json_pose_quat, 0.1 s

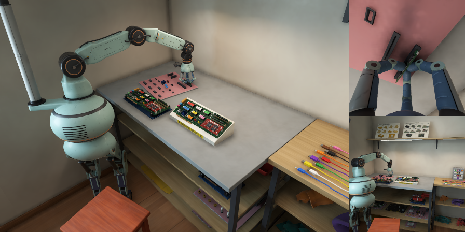R 270 -625 19, 0 0 -100, 44 -90 0, 3, tips 0 -12 132, 7 5 132, -7 4 132. Base. Camera -1304 -469 805, 83 -2 -55, -7 -100 -6
{"arm": {"position": [0.270, -0.625, 0.019], "rotation": [0.001, -0.974, -0.227, -0.001], "gripper": 0.003, "thumb": [0.000, -0.012, 0.132], "index": [0.007, 0.005, 0.132], "middle": [-0.007, 0.004, 0.132]}, "base": [0.000, 0.000, 0.000]}

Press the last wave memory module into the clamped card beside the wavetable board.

{"arm": {"gripper": 0.000, "thumb": [0.000, -0.008, 0.130], "index": [0.002, 0.001, 0.128], "middle": [-0.002, 0.001, 0.129]}}
